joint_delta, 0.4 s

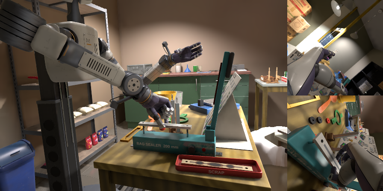R joints 91 72 -123 111 -93 13 123, 517 -283 88, 52 -9 -85, 17 99 0, 11, tips 18 28 107, 18 64 108, 7 45 63, -10 43 56, -22 42 51. L joints 27 19 -16 105 79 -29 44, 607 51 380, 11 -99 12, -96 -14 -22, 96, tips 15 12 123, 21 -106 124, 4 -106 125, -13 -107 122, -28 -104 102. Torso joints 692. Base. Camera 572 -985 317, -19 97 -16, 98 18 -6

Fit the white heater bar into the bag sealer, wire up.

R443495542485487494497489t500510495i502489495m500500500r500500500l500500500 L500500500500501500499500 B500500500
